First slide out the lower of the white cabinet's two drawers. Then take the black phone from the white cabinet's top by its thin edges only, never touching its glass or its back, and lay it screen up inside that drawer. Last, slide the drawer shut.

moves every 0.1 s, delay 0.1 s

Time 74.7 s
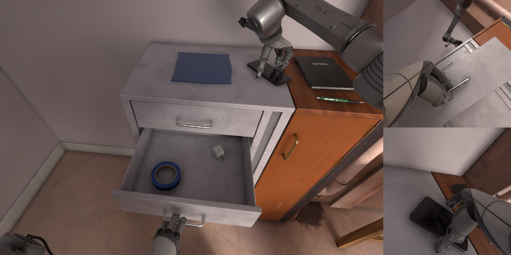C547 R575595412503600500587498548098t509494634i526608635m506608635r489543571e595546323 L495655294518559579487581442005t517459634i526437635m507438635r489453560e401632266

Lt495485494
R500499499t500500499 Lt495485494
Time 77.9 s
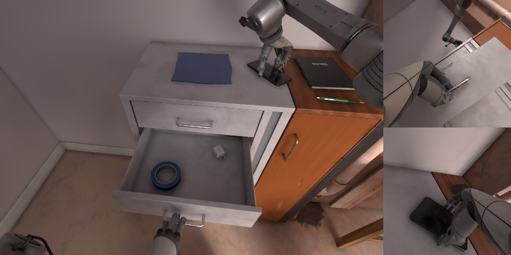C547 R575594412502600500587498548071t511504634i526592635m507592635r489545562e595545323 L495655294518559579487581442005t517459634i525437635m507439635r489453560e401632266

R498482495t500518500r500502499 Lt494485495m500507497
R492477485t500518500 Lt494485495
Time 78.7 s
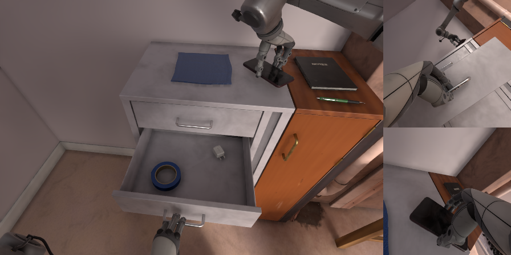C547 R565584392504600503585495552071t511504634i526592636m507592635r489547560e605534318 L495655294518559579487581442005t517459634i525437635m507439635r489453560e401632266

R473497451498497499500t500518500e497464493 Lt494485494
R472499451497497499500t500518499e490463495 Lt494485494
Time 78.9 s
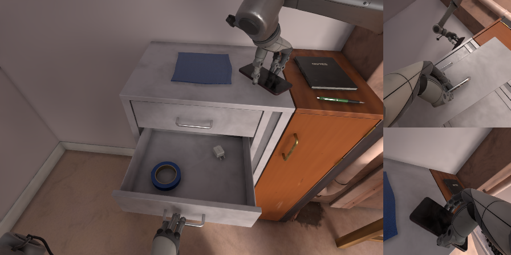C547 R559583379504600503584495555071t511504634i526592636m507592635r489547560e606523315 L495655294518559579487581442005t517459634i525437635m507439635r489453560e401632266

R471500451497497499500t500517499e487466496 Lt494485495
R471501451497496500500t500517499e483469497 Lt494485495
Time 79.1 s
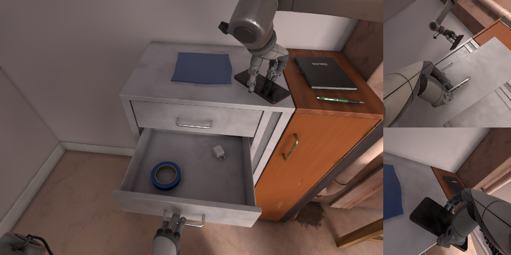C547 R555583372505600502582494556071t511504634i526592636m507592635r489547560e605519315 L495655294518559579487581442005t517459634i525437635m507439635r489453560e401632266

R471504452497495500500t500517500e482476499 Lt494485495
R470508453498494499500t500517500e480486503 Lt494485494
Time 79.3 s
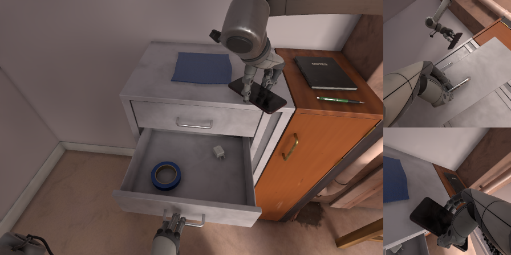C547 R549584362506600501581495559071t511504634i526592636m507592635r489547560e602513314 L495655294518559579487581442005t517459634i525437635m507439635r489453560e401632266

R470514456498493499500t500518500e475490506 Lt494485494
R473524461497493499500t500518500e474499510 Lt494485494
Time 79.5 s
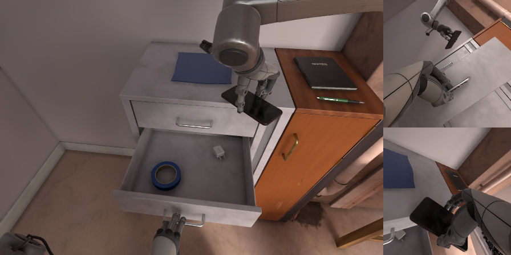C547 R542586350506600501577494563071t511504634i526592636m507592635r489547560e595508315 L495655294518559579487581442005t517459634i525437636m507439635r489453560e401632266

R476534467497492500500t500518500e476511513 Lt494485494
R479543475497491500500t500517500e479523516 Lt494485494
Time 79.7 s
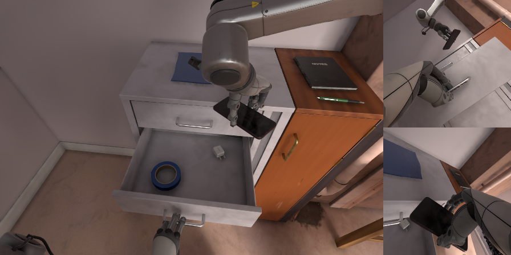C547 R537592343507600500574495567071t511504634i526592636m507592635r489547560e590510317 L495655294518559579487581442005t517459634i525437636m507439635r489453560e401632266

R483547481498491501500t500517500e481529516 Lt494485494
R485549486498492501500t500518500e483532515 Lt494485494
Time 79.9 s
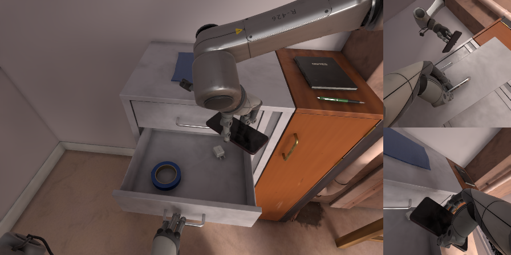C547 R533599339507600499570496571071t511504634i526592636m507592635r489547560e588512319 L495655294518559579487581442005t517459634i525437636m507439635r489453560e401632266

R488551489499491502500t500518500 Lt494485495
R490551495500492502500t500518500 Lt494485495
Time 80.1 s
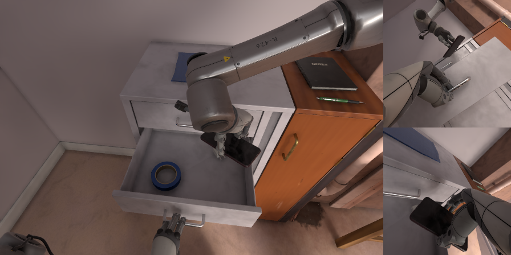C547 R530613336507600498565497576071t511504634i526592636m507592635r489547560e582523324 L495655294518559579487581442005t517459634i525437636m507439635r489453560e401632266

R491551499501492502500t500517499 Lt494485495
R492552501501493502500t500517499 Lt494485494
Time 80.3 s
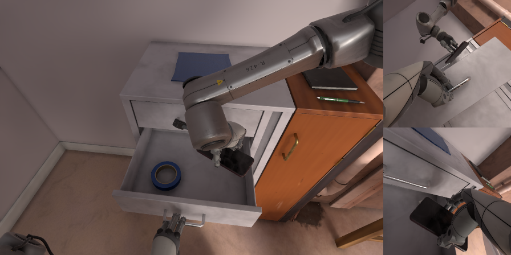C547 R528624335506600498560498580071t511504634i526592636m507592635r489547560e579530326 L495655294518559579487581442005t517459634i525437636m507439635r489453560e401632266

R493552502501493502500t500517499 Lt494485494
R494552503501493502500t500517500 Lt494485494
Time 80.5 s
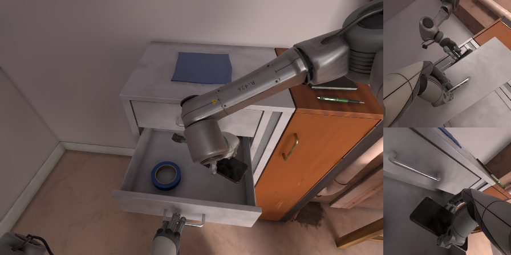C547 R526632335505600499557498582071t511504634i526592636m507592635r489547560e578535326 L495655294518559579487581442005t517459634i525437636m507439635r489453560e401632266

R495550503502494501500t500517500 Lt494485494
R497543502502496501500t500517500 Lt494485494
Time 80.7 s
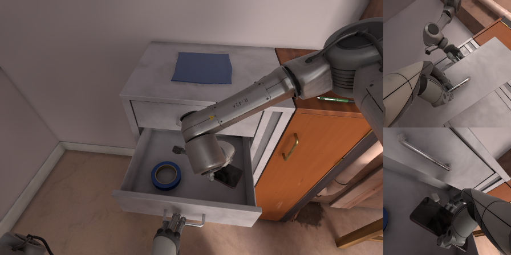C547 R524646336504600499552499586071t511504634i526592636m507592635r489547560e575547328 L495655294518559578487581442005t517459634i525437636m507439635r489453560e401632266

R498534502501497501500t500518500 Lt494485494
R499526501t500518500 Lt494485494
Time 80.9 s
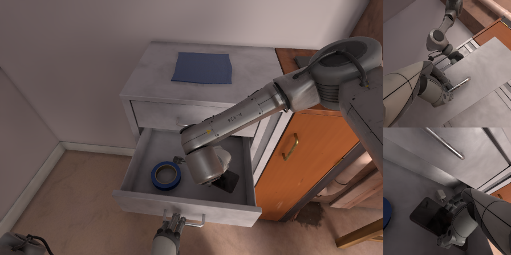C547 R524655337503600500550498587071t511504634i526592636m507592635r489547560e574552327 L495655294518559578487581442005t517459634i525437636m507439635r489453560e401632266

R501521500t500518500 Lt494485495
R500516499t500517500 Lt494485495
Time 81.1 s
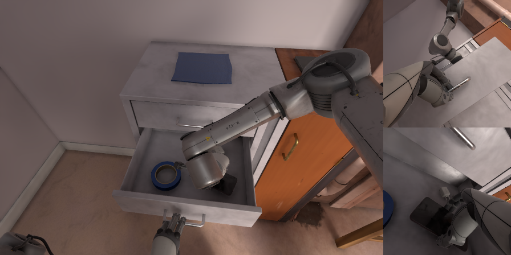C547 R524661337503600500549498587071t511504634i526592636m507592635r489547560e573556327 L495655294518559579487581442005t517459634i525437636m507439635r489453560e401632266

R500512499t500517500 Lt494485495
R500507499t500517500 Lt494485494
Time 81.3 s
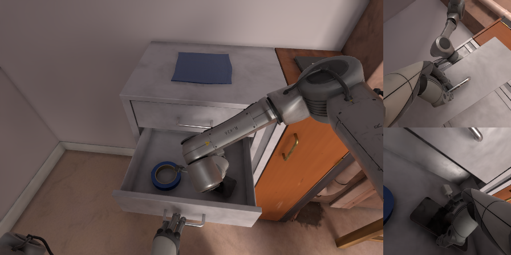C547 R523664337503600500549498587071t511504634i526592636m507592635r489547560e572559327 L495655294518559579487581442005t517459634i525437636m507439635r489453560e401632266

R501505499t500518499 Lt494485494
Rt500518499 Lt494485494
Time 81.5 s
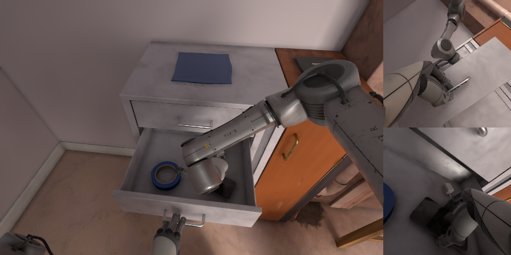C547 R524666337503600500549498587071t511504634i526592636m507592635r489547560e572559327 L495655294518559579487581442005t517459634i525437636m507439635r489453560e401632266

Rt500518500 Lt494485494
Rt500518500 Lt494485494
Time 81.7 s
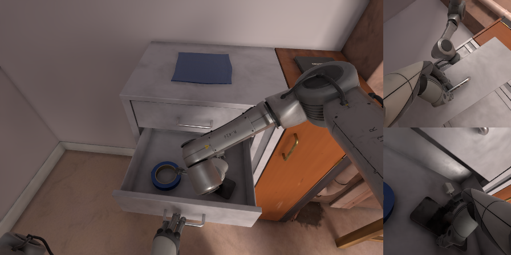C547 R524666338503600501549498587073t511503634i526592636m507593635r489547560e572560327 L495655295518559579487581442005t517459633i525437636m507439635r489453560e401632266

Rt500518500 Lt494485494
R500501499t500512500i499494500m500495499 Lt494485494
R500500499t500504500i500498500m500498500 Lt494486494
Rt500499500i500501500m500501500 Lt494486494
R500498499 Lt494486495
R500496499i500501500m500501500 Lt494485495
R500492499t500499500i500501500m500501500 Lt494485495
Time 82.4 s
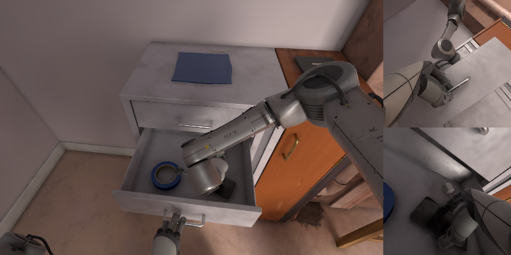C547 R524666338503600501549498587075t511502634i526593636m507593635r489547560e572559327 L495655294518559579487581442005t517459633i525437635m507439635r489453560e401632266

R501486499t500497500i500504500m500503500 Lt494485495
R501477499t499494500i500509500m500509500r500498503 Lt494485494
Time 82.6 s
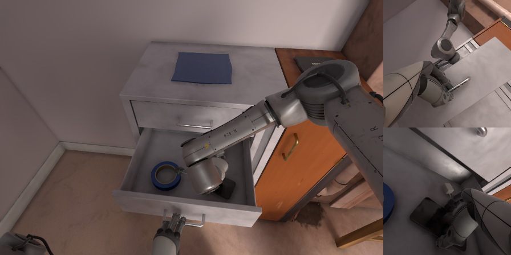C547 R524664337503600500549498587075t511502634i526594636m507594635r489547560e573557327 L495655294518559579487581442005t517459634i525437636m507439635r489453560e401632266

R501467500t499492500i500512500m500512500r500499505 Lt494485494
R502457500t499491500m500513500r500499506 Lt494485494
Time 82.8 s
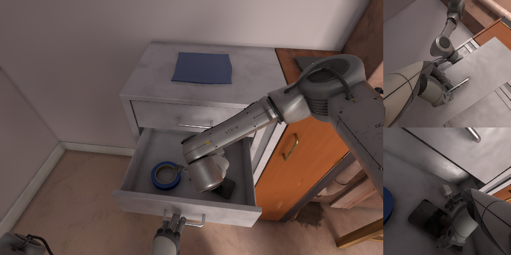C547 R524659337503600501549498587085t510498634i526600636m507599636r489546562e574552328 L495655294518559579487581442005t517459634i525437636m507439635r489453560e401632266

R503450500499500500500t499493499i499509499m500511499r500499506 Lt494486494
R504446500i499506499m500507500r500499505 Lt494486495
